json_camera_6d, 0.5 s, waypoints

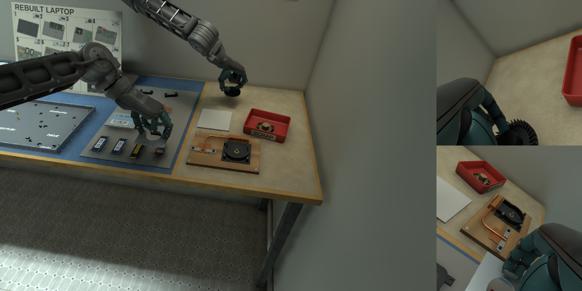R -181 -39 689, -3 73 68, 99 12 -9, 49, tips 14 15 124, 24 79 125, 6 79 125, -10 43 55. L 51 -200 899, -3 73 69, -92 24 -30, 9, tips 17 -29 107, 18 -63 108, 6 -44 63, -10 -42 56. Base. Camera 533, 4 -73 -69
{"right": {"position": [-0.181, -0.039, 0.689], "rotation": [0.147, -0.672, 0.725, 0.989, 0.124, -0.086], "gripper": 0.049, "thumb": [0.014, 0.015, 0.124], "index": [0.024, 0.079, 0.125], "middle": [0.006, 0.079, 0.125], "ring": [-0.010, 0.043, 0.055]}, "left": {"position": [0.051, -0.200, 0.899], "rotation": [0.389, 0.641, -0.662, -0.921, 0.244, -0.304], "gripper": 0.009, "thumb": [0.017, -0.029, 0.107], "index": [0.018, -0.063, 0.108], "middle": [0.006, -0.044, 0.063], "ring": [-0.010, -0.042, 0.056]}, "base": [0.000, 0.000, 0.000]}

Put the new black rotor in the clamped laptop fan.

{"right": {"position": [-0.181, -0.039, 0.689], "rotation": [0.147, -0.672, 0.726, 0.989, 0.124, -0.086], "gripper": 0.035, "thumb": [0.019, 0.058, 0.109], "index": [0.022, 0.055, 0.120], "middle": [0.005, 0.055, 0.117], "ring": [-0.010, 0.043, 0.055]}, "left": {"position": [0.054, -0.157, 0.834], "rotation": [0.071, 0.687, -0.723, -0.997, 0.023, -0.076], "gripper": 0.000, "thumb": [0.017, -0.034, 0.104], "index": [0.019, -0.055, 0.104], "middle": [0.006, -0.044, 0.063], "ring": [-0.010, -0.042, 0.056]}, "base": [0.000, 0.000, 0.000]}
